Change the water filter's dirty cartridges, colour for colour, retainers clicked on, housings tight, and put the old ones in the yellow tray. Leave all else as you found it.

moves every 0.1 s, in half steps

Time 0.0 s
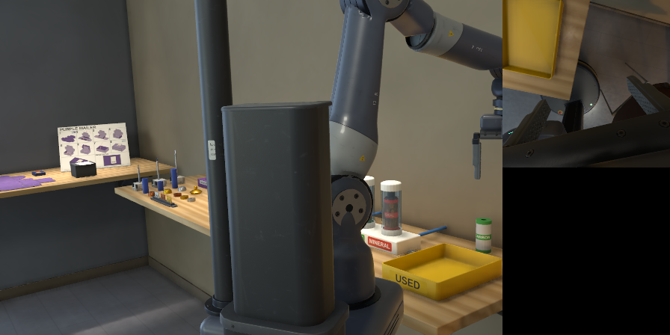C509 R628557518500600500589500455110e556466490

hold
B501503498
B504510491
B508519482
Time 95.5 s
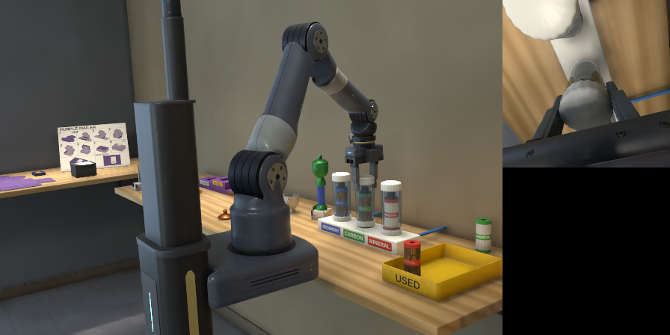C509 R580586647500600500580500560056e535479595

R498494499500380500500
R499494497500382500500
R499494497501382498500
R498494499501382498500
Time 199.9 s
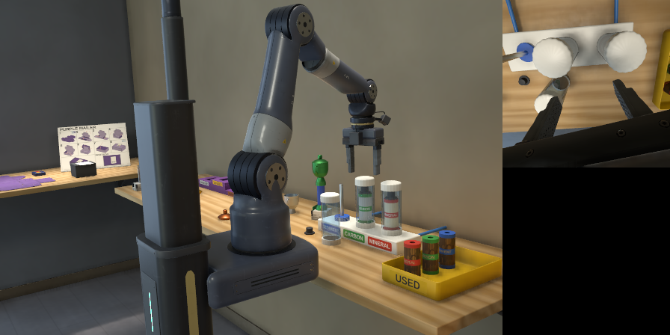C509 R577571631501600500571499430075e525470581

R427506598501492503500
R424506599501490503500
R425506597502490501500
R425506597502490501500
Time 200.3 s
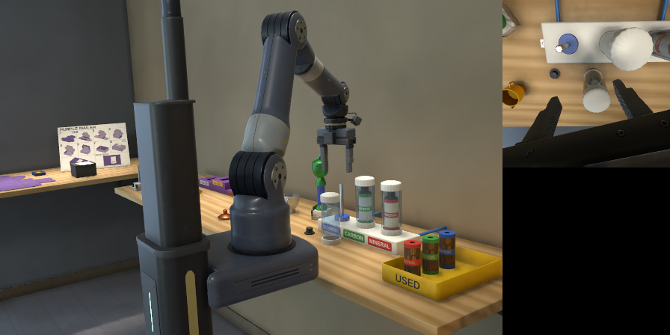C509 R560572652500600499576500435075e522472591

R425506597502490501500
R428506596502492501500
R428506596502492501500
R425506597500490500500
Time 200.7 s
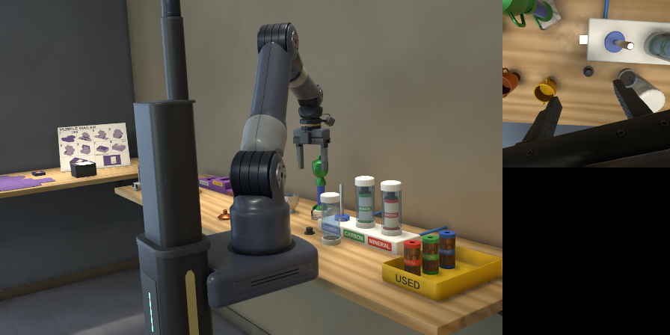C509 R542574676500600500581500441075e518478604

R426506595500490500500
R427506593502490501500
R427510593502490501500
R430520592502492501500
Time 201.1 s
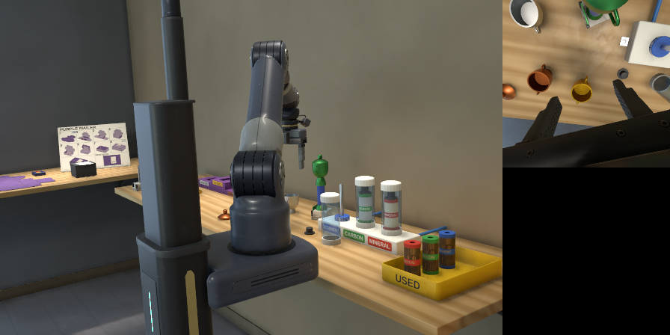C509 R525575697500600499585499447075e513488619

R432536587502492501500
R444558573502490501500
R458574553502492501500
R478564527502494501500
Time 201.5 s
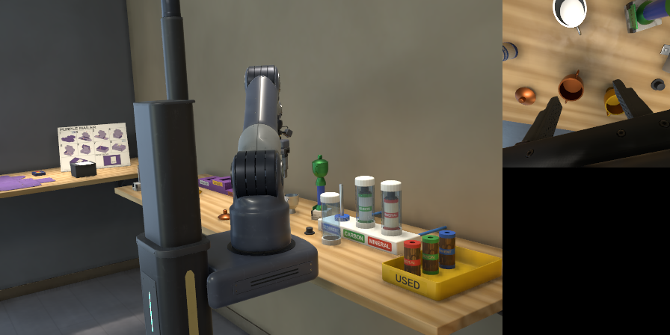C509 R513587713500600499588500453075e508504633

R494544508
R498522499
hold
hold
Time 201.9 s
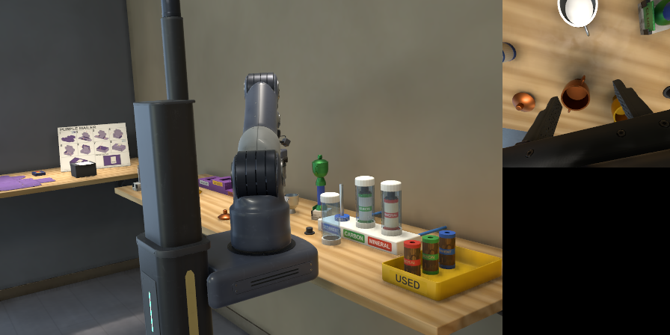C509 R511594715500600500589500454075e507507635

hold
R501498498
R501498498500498500500 B500501500
B500508500
B500521500
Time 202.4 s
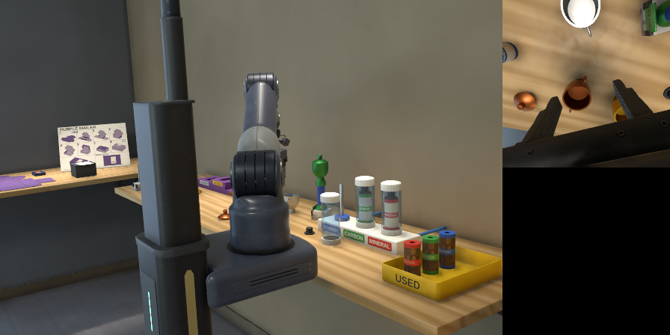C509 R511593716500600500589500455075e507507636

B500536499
B500547499
B500555499
B500558499
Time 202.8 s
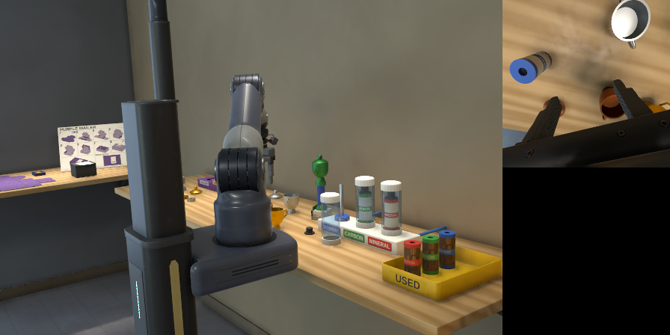C509 R499594734500600500589500455075e497507652

B500558499
B500551499
B500542499
B500529499
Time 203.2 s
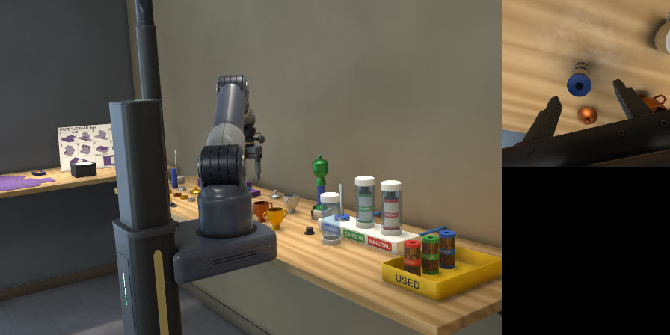C509 R490594751500600500589500454075e485507671

B500514500
hold
hold
hold
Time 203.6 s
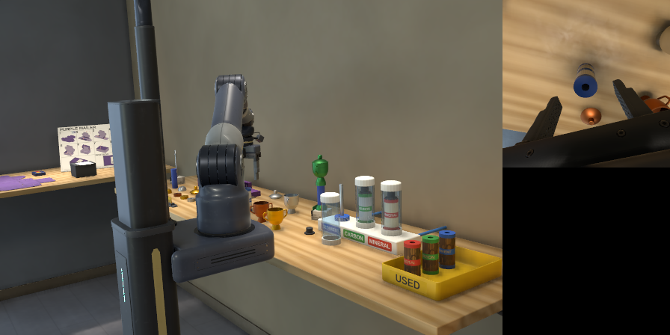C509 R488593753500600500589500454075e483507674

hold
hold
hold
R496512494
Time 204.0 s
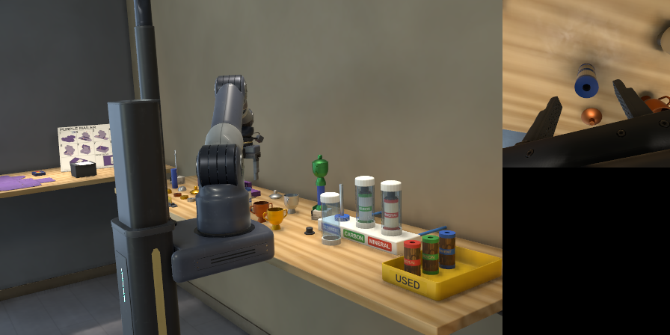C509 R488594754500600500589500454075e483507674

R496528491
R496548491
R498560495500500500483
R499552497
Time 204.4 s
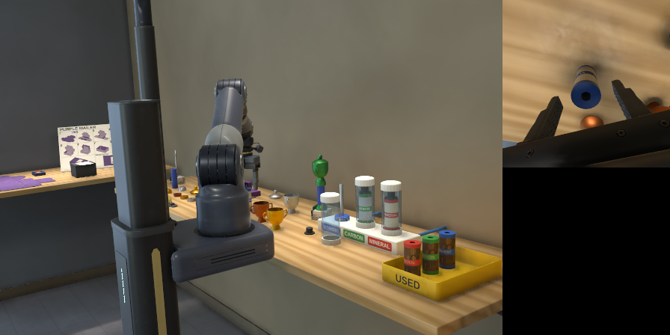C509 R487603753500600500589500454072e483510676

R499538497
R499518497
R501504498500500500478
hold
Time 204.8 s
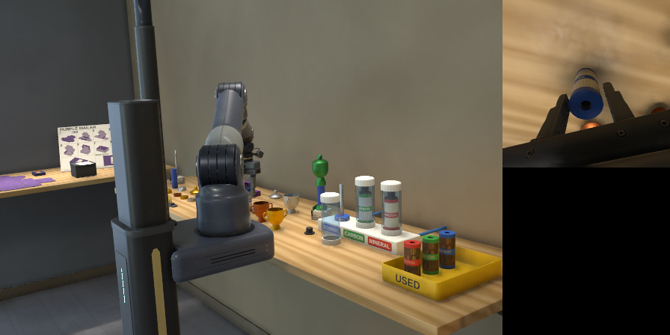C509 R487609753500600500589500454044e483513677

hold
R499498497
hold
R499498497502500501495
hold
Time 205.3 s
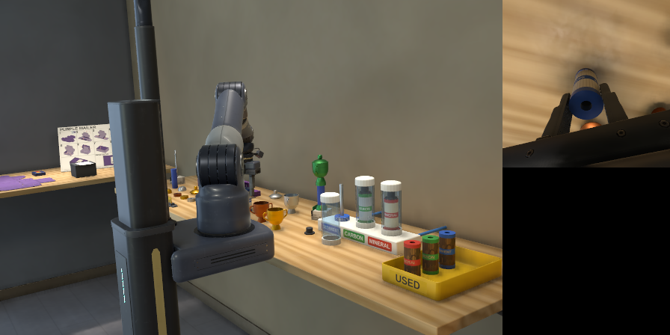C509 R487609753500600500589500454040e483512677

R501498498500500500500
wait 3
R499498497
hold
R500498496
hold
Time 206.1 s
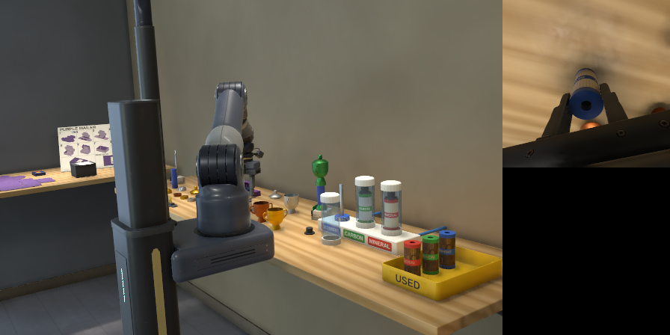C509 R487609753500600500589500454039e483512677

hold
hold
R499480497
R499460497
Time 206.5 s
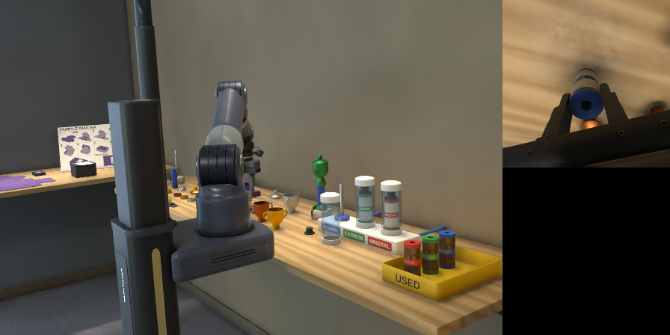C509 R487607752500600500589500454039e483512677

R503426495501504498500
R511402487500508500500
R521388475500510500500
R535392461500510500500
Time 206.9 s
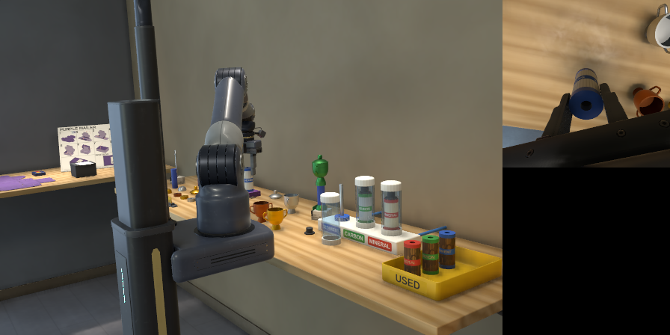C509 R490586749500600500586500449039e484502670

R546402447500510500500
R556412436500512500500
R564422429500512500500
R569428425500512500500
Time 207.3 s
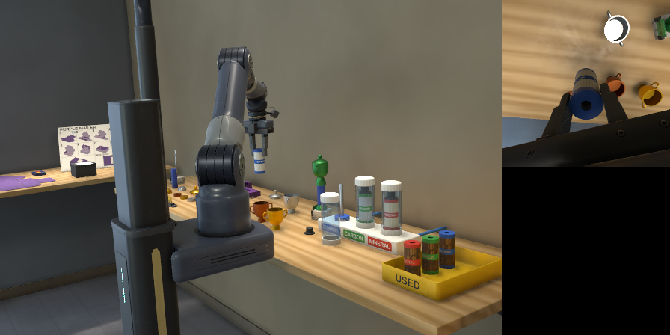C509 R503568735500600501581501442039e488487657

R570438421498512499500
R572442418498512499500
R572446418500510500500
R576446415500510500500
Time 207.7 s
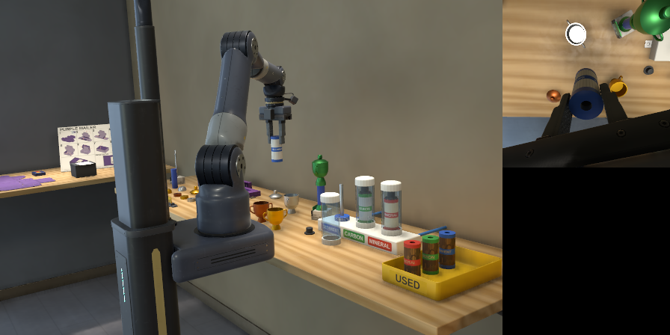C509 R519555718500600501576501435039e493477642

R575448417498512499500
R576448415498512499500
R575452417500512500500
R576456415500512500500
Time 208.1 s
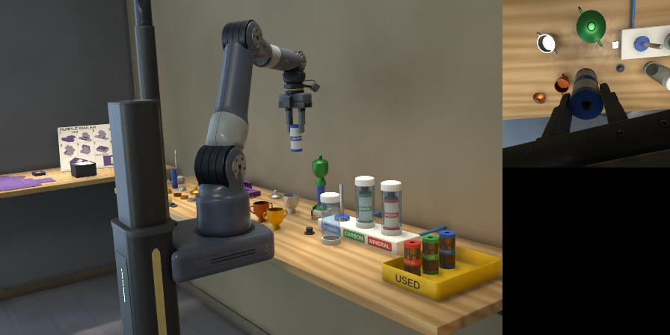C509 R536545701500600501570501429039e495471629

R579464412498510499500
R580472410498510499500
R580488410500512500500
R579508412500512500500
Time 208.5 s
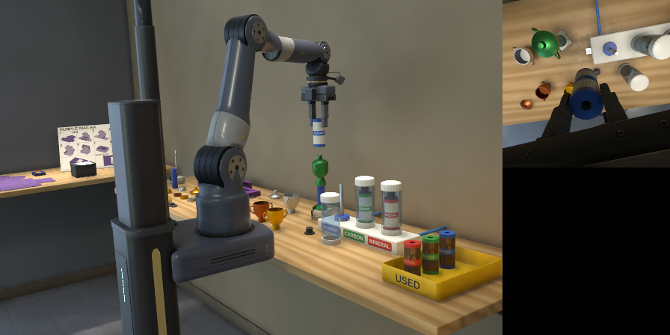C509 R551540684499600501565501424039e498469620

R574540418498512499500
R560568434499510497500
R540590455499510497500
R522596473500510500500
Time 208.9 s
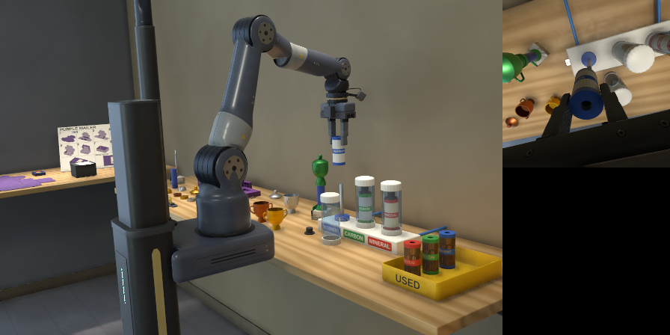C509 R565554670500600500558500419039e504470618

R509576487500508500500
R503550495500506500500
R500520500
R498506499
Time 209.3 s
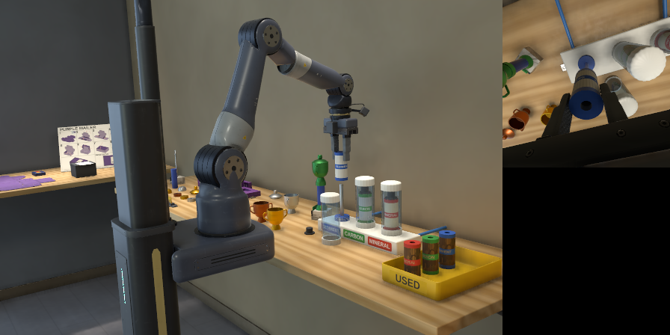C509 R566566669500600500554500416039e507472620

hold
hold
R498510499
R498522499
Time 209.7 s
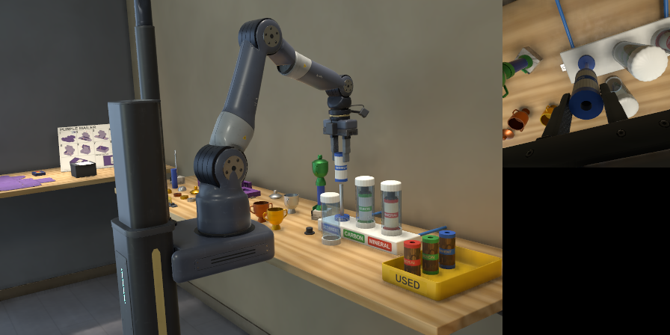C509 R566567669500600500554500416039e508472621

R499530497
R499536497
R499558497
R499580497
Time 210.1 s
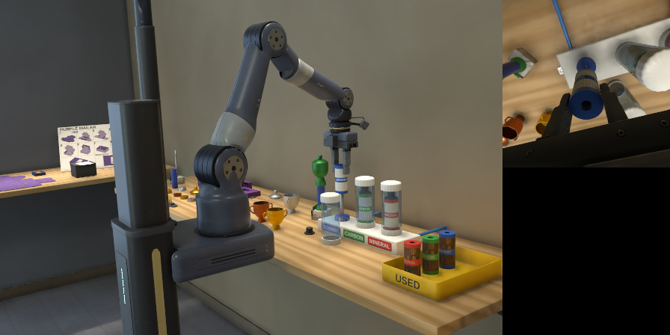C509 R566577669499600500554500416039e511474623

R499586497
R499580497501500498500
R499558497
R499534497
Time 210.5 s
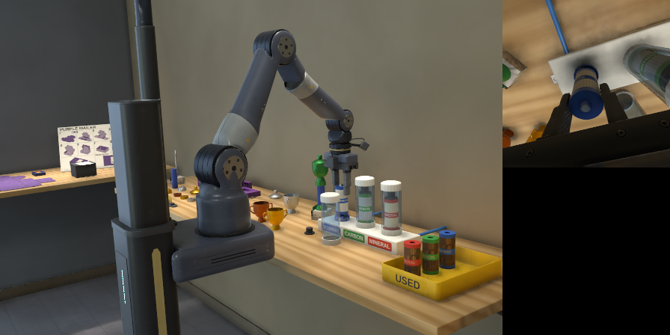C509 R566593669500600500554500416039e517479628

R499516497
hold
hold
hold
R499498497500500500516
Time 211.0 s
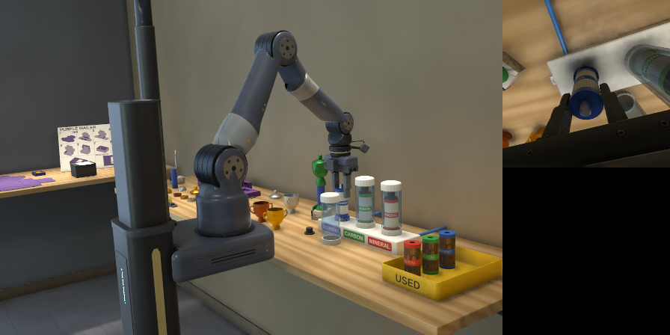C509 R566595669500600500554500416039e518480629

hold
hold
hold
R501494498
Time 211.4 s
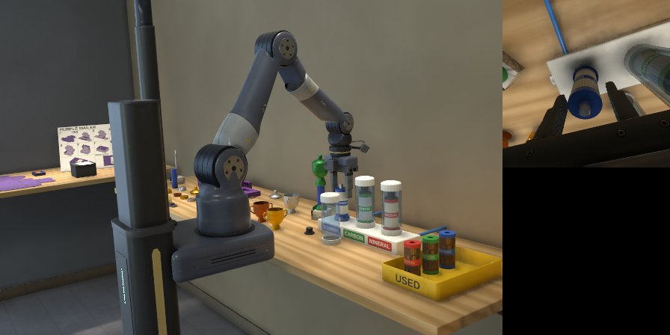C509 R566595668500600500554500416055e518480629

R500482500
R498464499
R496436498
R492420498
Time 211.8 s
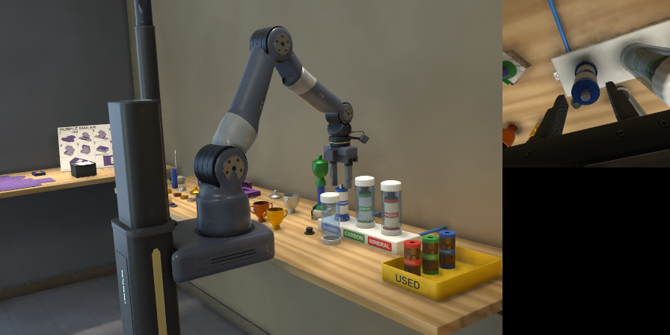C509 R566585669500600500554500416055e515477626

R474436498
R454470497500500500495
R444504497
R443526498
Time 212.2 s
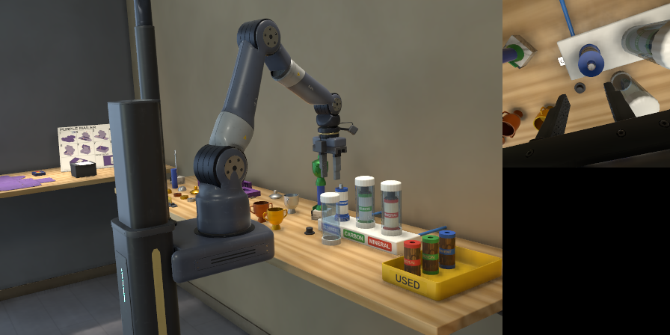C509 R556581668501600500554500416050e507472622

R450534497
R457538497
R453556497
R445580497
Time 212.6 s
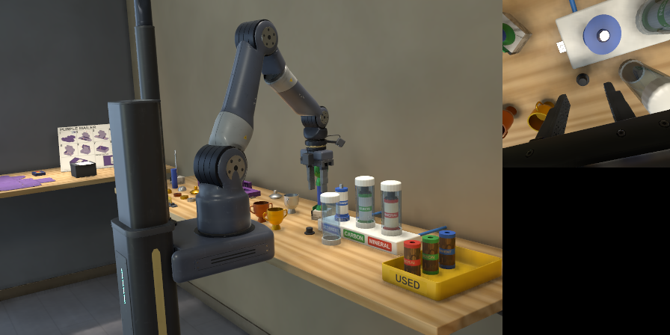C509 R545592668500600500554500416050e505472624

R453594499
R470594498
R483572498
R494544499
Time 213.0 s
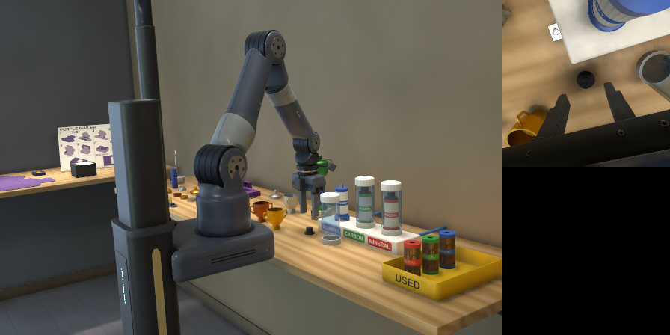C509 R540609668500600500554500416050e511479634

R499520497
R499506497
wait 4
R501498498
hold
hold
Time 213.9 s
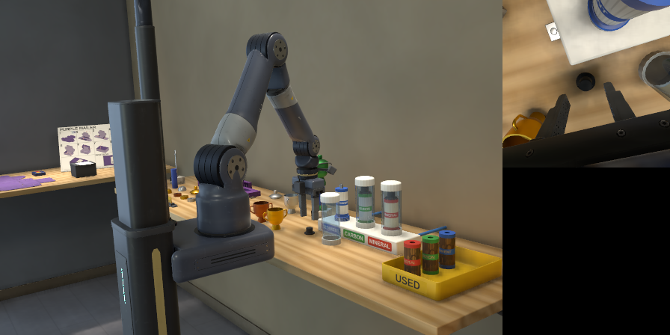C509 R539612668500600500554500416050e512480636

R500510500500500500482
R500522500
R500538500
R498548499
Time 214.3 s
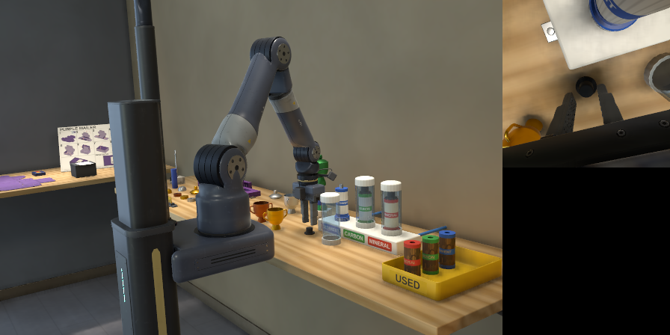C509 R540616668500600500554500416032e515483639

R498542499
R499526497
R499512497
R499502497500500500467
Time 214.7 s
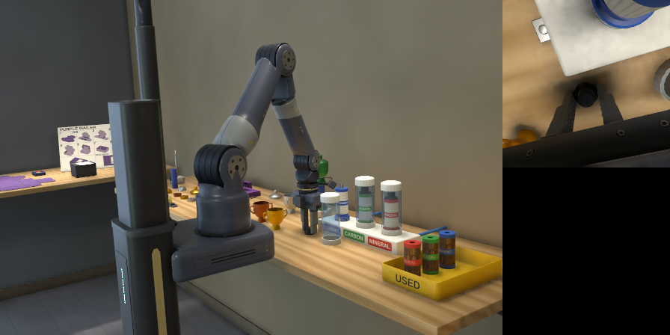C509 R539623668500600500554500416032e518487642

hold
hold
hold
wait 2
R501484498
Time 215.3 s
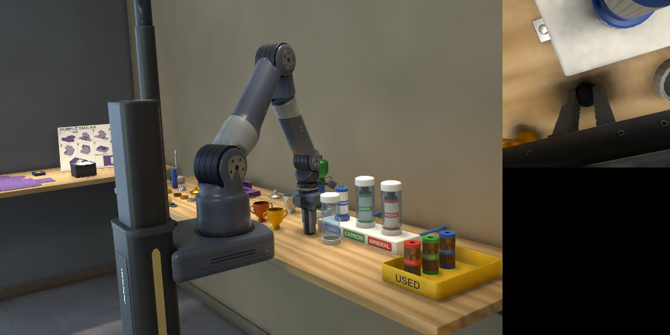C509 R539623668500600500554500416021e518487642

R501462498
R503430499
R507406499
R516390499
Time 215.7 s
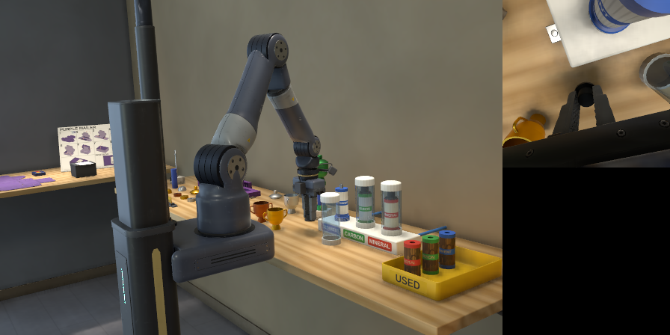C509 R540612668500600500554500416021e511479634

R528388498
R541394498
R550408498
R545432500
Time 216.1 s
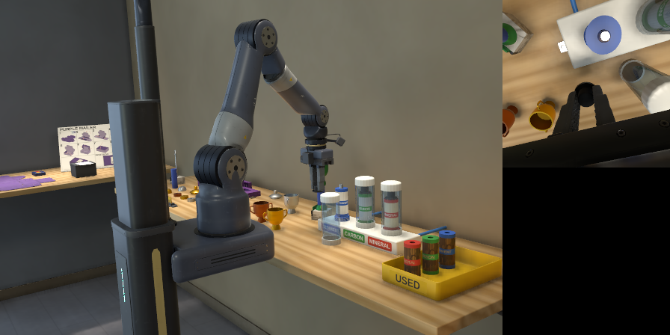C509 R548587668500600500554500416021e505472623

R540454500
R545462500
R554462500
R556480499
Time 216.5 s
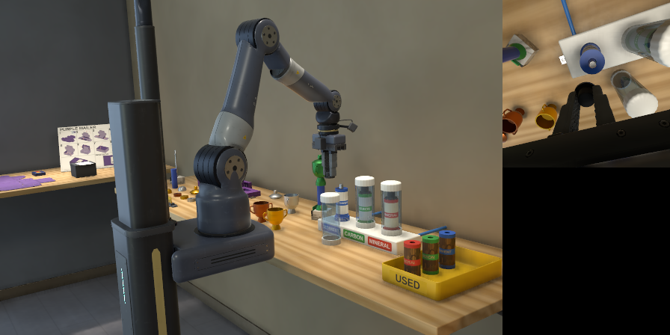C509 R558577669500600500554500416021e506472622

R550502498
R532522498
R514530498500500500500
R503520499
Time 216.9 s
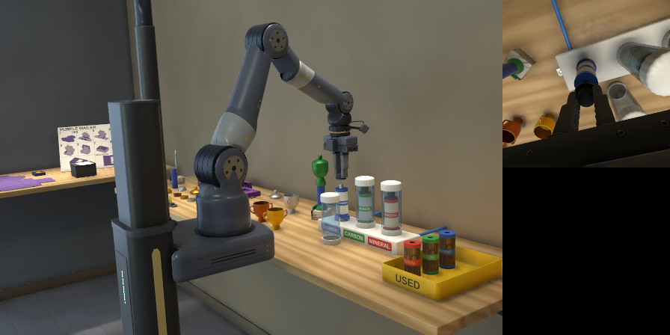C509 R566581669500600500554500416021e512475624

hold
hold
hold
R498510499
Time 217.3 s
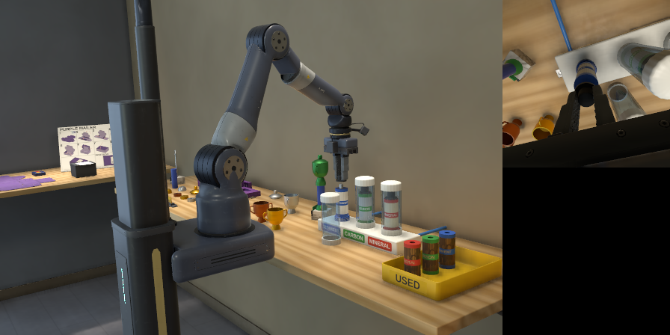C509 R566582669500600500554500416021e513475625

R498520499
R501526498
R501526498
R499524497
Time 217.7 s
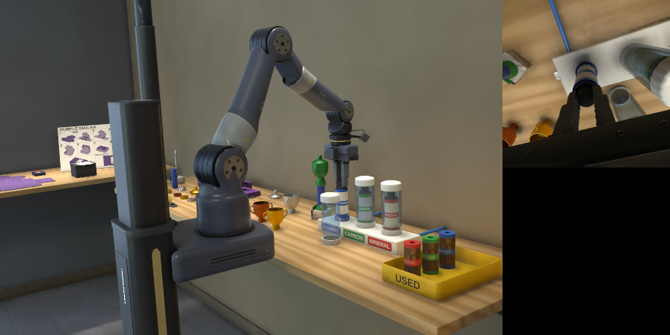C509 R566587669500600500554500416021e515477626

R498522499
R498528499
R498534499
R499536497
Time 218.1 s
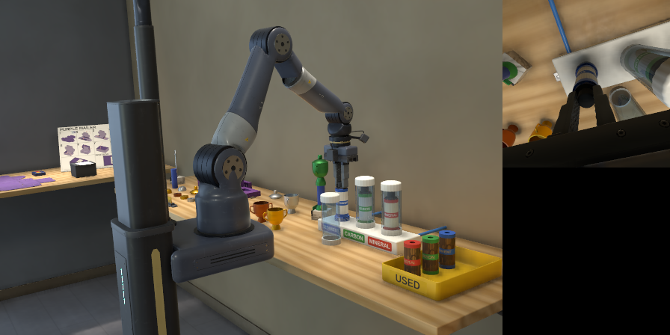C509 R566588669501600500554500416022e515477627

hold
hold
R499516497
R499504497
R499500497
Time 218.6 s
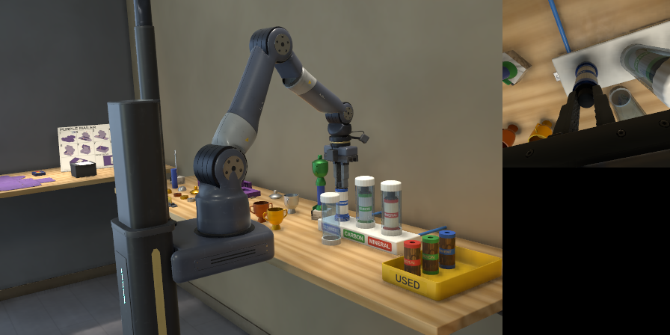C509 R566588669500600500554500416021e515477627

R499500497500500500513
hold
hold
hold
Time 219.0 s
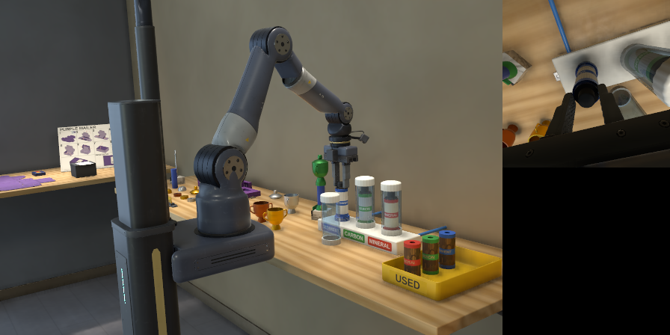C509 R566588669500600500554500416034e515477627

R501496498
R501480498
R499460497
R493432487
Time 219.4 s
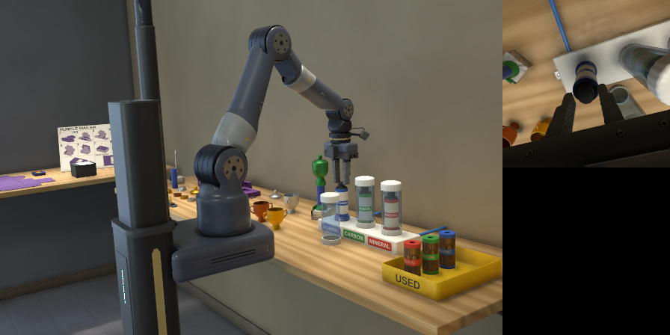C509 R566585669500600500554500416034e513476625

R486420471
R473448442
R462492419499500502540
R459526408499500502540
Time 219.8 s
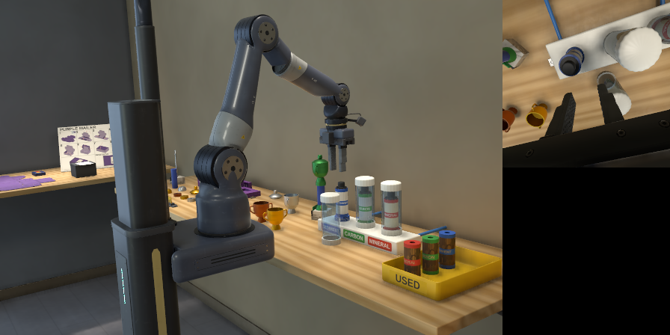C509 R561574658500600500555500416034e504469616

R460542406500500500540
R469538429500500500540
R478526454500500500532
R489512477
